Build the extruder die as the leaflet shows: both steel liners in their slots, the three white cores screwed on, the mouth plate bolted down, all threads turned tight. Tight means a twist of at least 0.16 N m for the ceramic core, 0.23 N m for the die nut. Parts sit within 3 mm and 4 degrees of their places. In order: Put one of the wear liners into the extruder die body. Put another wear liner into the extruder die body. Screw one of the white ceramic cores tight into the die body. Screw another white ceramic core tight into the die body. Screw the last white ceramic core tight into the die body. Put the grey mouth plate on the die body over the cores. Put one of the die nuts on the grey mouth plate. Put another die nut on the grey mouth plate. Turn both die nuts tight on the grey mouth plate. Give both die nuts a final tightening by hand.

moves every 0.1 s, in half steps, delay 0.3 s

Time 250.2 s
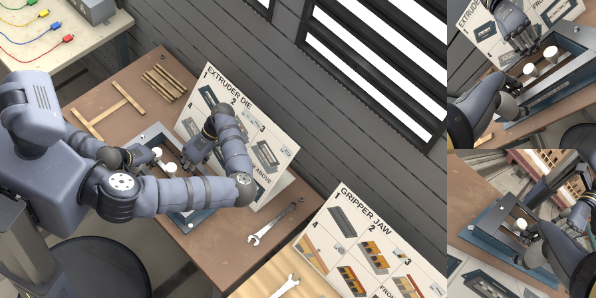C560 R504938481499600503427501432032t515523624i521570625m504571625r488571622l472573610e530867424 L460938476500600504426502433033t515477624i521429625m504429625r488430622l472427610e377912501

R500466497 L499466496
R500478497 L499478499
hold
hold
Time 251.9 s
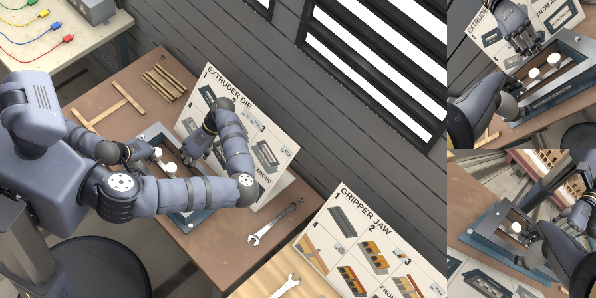C560 R504930481500600504426502433037t515519625i521577627m504566623r488568620l473572609e531865423 L459930476499600504426502433033t515477624i521429625m504429625r488430622l472427610e380911501

Rm501498489r501498481l501495470
Rm500499494
Rm500499495r500500498
Rr500501497l500500498
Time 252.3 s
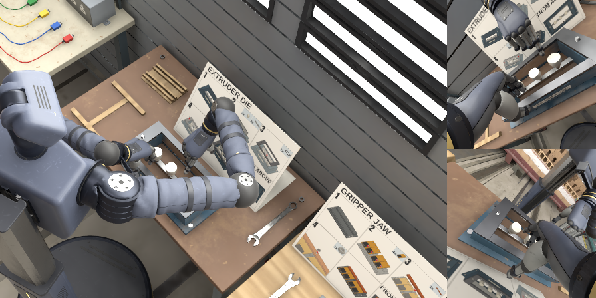C560 R504930481500600503426502433070t515489623i515604624m506545580r490540570l479538568e531865423 L459930476499600504426502433033t515477624i521429625m504429625r488430622l472427610e380911501

Rl500500499
R507496484500508500500t500513502i500492502 L490498507504496501500
R521488459500524500500t500516500i500489502 L472490528513492501500
R534478432501540501500t500515498i500489501 L452482551520488503500e476484538
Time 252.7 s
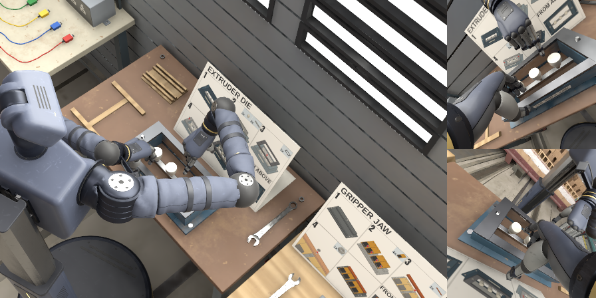C560 R504930481500600504426502433072t515488623i515605624m506544574r490540567l479539560e531865423 L459930476499600504426502433033t515477624i521429625m504429625r488430622l472427610e380911501

R547470411501552501500t500510492i500489495 L438476568527484504500e467476549
R551468404499558501500t501512485i500490491 L433474575533484504500e448508510
R548468407499556501500t501510486i501487483 L433474575533484504500e431546459
R545468410500554503500t501512489i501489486 L429476573531482506500e431548450
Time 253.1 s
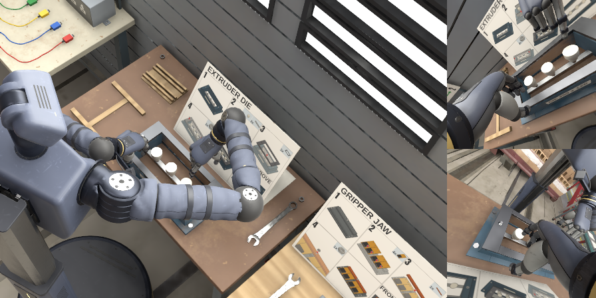C560 R511926469501600504411502455047t515506621i515591625m506544574r490541566l479539560e534860404 L450926487497599517432510427033t515477624i521429625m504429625r488430622l472427610e375908508

R548468407500558503500t501510495i501490491 L426476579533480507500e432530466
R552468402499560501500t500504498i499501501 L425476583537482506500e428522470
R554468401499560501500t500507498i500497499m500500499r500500498l500500499 L426474585537484503500e419522465
R554470404499560501500t500501500i501495499m500500501r499500500l501500500 L426474585537484500500e415518458
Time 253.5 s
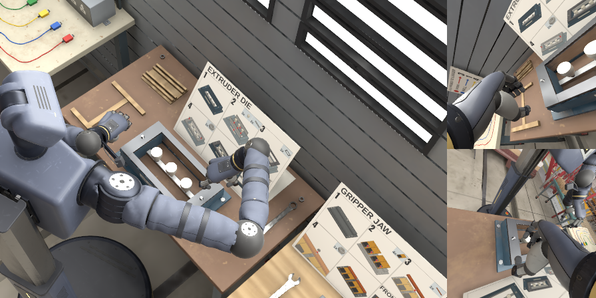C560 R521919451501600503400501491027t516518607i516577609m506544574r490541566l479539560e532852383 L437921503491593536440523424033t515477624i521429625m504429625r488429622l472427610e364915501

R555476414499562501500i501493498m500500501l501500500 L429474588538484499500e419514453
R558486431500562503500t500499501m500500501r500500501l500500501 L431476589541484499500e422500473
R562500455499562501500t500502500i500496499m500500499r500500499l500500499 L425476586540484500500
R568514480499562501500t500498500i500499500m500500499r501500500l500499500 L426478579535486499500
